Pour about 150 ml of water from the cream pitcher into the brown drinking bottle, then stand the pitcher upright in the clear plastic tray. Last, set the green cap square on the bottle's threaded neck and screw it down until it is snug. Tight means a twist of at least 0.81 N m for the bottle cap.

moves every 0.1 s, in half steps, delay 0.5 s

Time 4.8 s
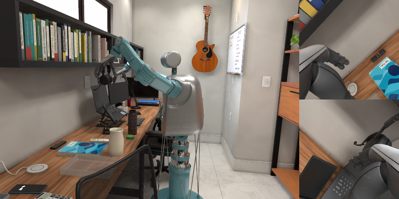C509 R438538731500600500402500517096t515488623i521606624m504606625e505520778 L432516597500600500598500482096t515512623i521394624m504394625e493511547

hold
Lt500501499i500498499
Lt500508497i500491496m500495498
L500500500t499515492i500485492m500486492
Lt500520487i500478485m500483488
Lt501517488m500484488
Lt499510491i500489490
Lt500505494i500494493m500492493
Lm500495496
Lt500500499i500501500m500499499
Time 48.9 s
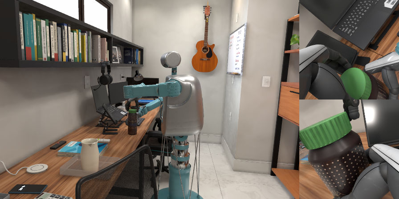C509 R466622714507547412400500492070t516509624i521599626m504588625e546574788 L466593717500600501593500464077t515499624i521407625m504407625e467545637

Rt501535494m500486499
Li500505500m500505500
Lt500496500i500505500m500505500
Lt500496500i500505500m500505500
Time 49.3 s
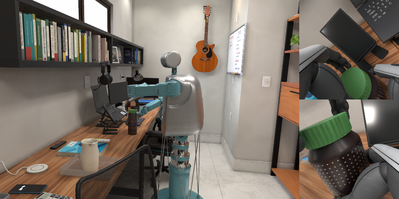C509 R466622714507547412400500492070t516509624i521599626m504588625e546574788 L466593717500600500600500500077t515499624i521407625m504407625e472544646

Lt500496500i500505500m500505500
Lt500496500i500501500m500505500
Lt500494500i500504500m500502500
Lt501481498i500512499m500505499
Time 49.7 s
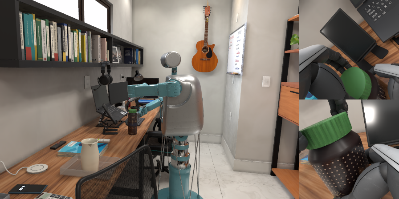C509 R466622714507547412400500492070t516509624i521599626m504588626e546574788 L466593717500600500600500499068t515495624i521412625m504412625e472544646

Lt502468495i500520497m500510498
L500500500500522500500t502465494i499522497m501512498
L502500501500566500500t502464492i499524496m501514497e470488449
L501500498500598500500i499525496
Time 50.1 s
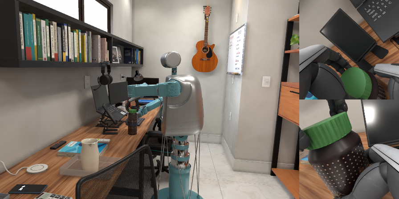C509 R466622714507547412400500492070t515509624i521599626m504588626e546574788 L466593717500600500600500499062t515493624i521416625m504416625e472544646

L501500498501608498500e459488412
L501500498501610498500
L503500499501610498500
L501500498501604498500e486490448
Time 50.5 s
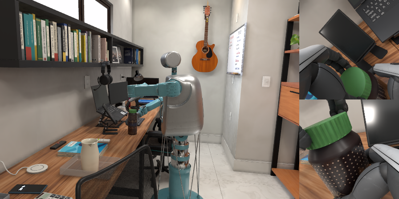C509 R466622714507547412400500492070t515509624i521599626m504588626e546574788 L466593717500600500600500494058t516490624i521417625m504417625e471544645

L501500498501594498500
L501500498501586498500
L498500499501584498500
L498500499500584500500
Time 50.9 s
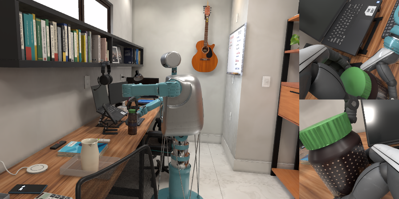C509 R466622714507547412400500492070t515509624i521599626m504588626e546574788 L466594717500600499569499427058t516490624i521417625m504417625e463542628

L501500498500588500500e513522540
L503500499500596500500t497465492
L503500499501592498500e526506573
L505500498501558498500t488464492m502510498
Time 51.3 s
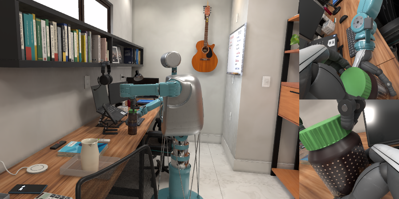C509 R466622714507547412400500492070t515509624i521599626m504588626e546574788 L466594717500600499505499400058t516490624i521417625m504417625e461541621

L505500498500526500500t483464492
Rt498536494i501489503 Lt480464492
hold
Rt498524498i501492502m500491500 L507500499t488475496i502516498m502505499
